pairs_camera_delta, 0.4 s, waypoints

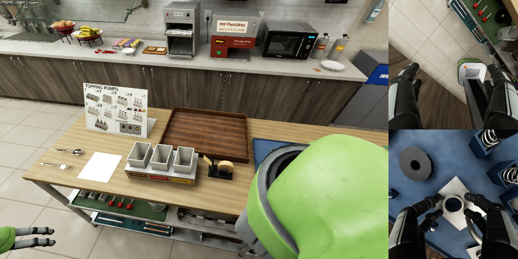R 473 266 827, 1 71 71, 76 -47 46, 43, tips 18 -30 147, 18 30 147, -18 30 147, -18 -30 147. L -512 367 502, 0 71 71, 82 -40 41, 126, tips 18 74 147, 18 -74 147, -18 -74 147, -18 74 147. Base. Head -35 45. Camera 804, 0 -71 -71

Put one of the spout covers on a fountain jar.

R: position x=+0 y=+0 z=+0 grip=-32 thumb thumb_x=+0 thumb_y=+19 thumb_z=-4 index index_x=+0 index_y=-23 index_z=-5 middle middle_x=+0 middle_y=-23 middle_z=-5 ring ring_x=+0 ring_y=+22 ring_z=-5 | L: position x=+0 y=+0 z=+0 | base forward=+0 left=+0 turn_left=+0.0
